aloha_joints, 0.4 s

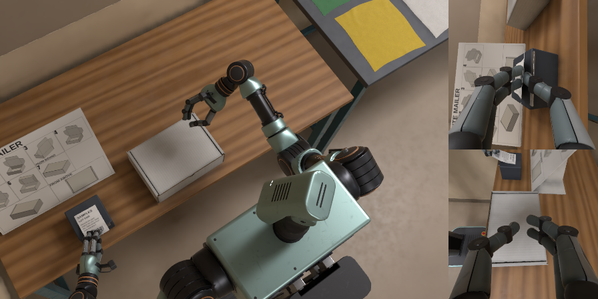R joints 23 2 86 51 -100 10, 546 -78 1037, 5 74 -67, 100 1 9, 10, tips 0 -14 146, 12 13 146, -12 13 146. L joints -26 41 84 139 -37 -101, 424 362 902, 76 -54 -36, -42 1 -91, 0, tips 0 5 145, 12 -7 147, -12 -8 146. Torso joints 851. Base. Camera -25 294 2476, 27 -26 -93, -57 -82 6
[-0.462, 0.707, 1.462, 2.422, -0.649, -1.761, 0.00, 0.000, 0.005, 0.145, 0.012, -0.007, 0.147, -0.012, -0.008, 0.146, 0.407, 0.041, 1.501, 0.896, -1.744, 0.180, 0.08, 0.000, -0.014, 0.146, 0.012, 0.013, 0.146, -0.012, 0.013, 0.146, 0.851, 0.000, 0.000, 0.000]

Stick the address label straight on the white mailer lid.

[-0.539, 0.797, 1.578, 2.531, -0.575, -1.780, 0.00, 0.000, -0.007, 0.139, 0.012, 0.002, 0.143, -0.012, 0.001, 0.143, 0.407, 0.041, 1.501, 0.896, -1.744, 0.180, 0.08, 0.000, -0.014, 0.145, 0.012, 0.013, 0.146, -0.012, 0.013, 0.147, 0.851, 0.000, 0.000, 0.000]
